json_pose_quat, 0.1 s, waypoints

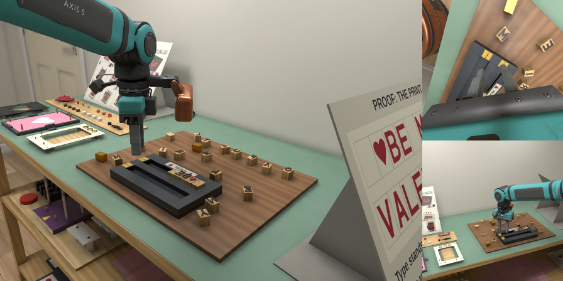R 729 40 76, 0 -1 -100, 90 43 0, 33. Camera 192 -351 351, 86 34 -37, 38 -92 3
{"arm": {"position": [0.729, 0.040, 0.076], "rotation": [0.003, 0.533, 0.846, -0.004], "gripper": 0.033}}

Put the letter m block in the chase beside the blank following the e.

{"arm": {"position": [0.734, 0.111, 0.056], "rotation": [0.000, 0.282, 0.959, -0.001]}}
